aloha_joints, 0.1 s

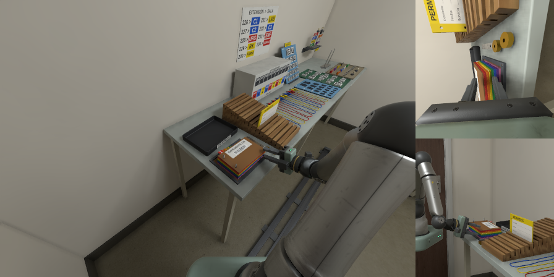R joints 44 29 4 125 -93 -69 117, 507 -123 55, 70 64 -31, -22 -21 -95, 34. Torso joints 369. Base. Head 0 42. Camera 16 150 588, 74 0 -67, 0 -100 0
[0.773, 0.515, 0.073, 2.182, -1.620, -1.206, 2.038, 0.31, 0.369, 0.000, 0.000, 0.000, -0.001, 0.732]

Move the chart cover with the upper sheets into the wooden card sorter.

[0.760, 0.518, 0.083, 2.180, -1.602, -1.193, 2.036, 0.31, 0.369, 0.000, 0.000, 0.000, -0.001, 0.732]
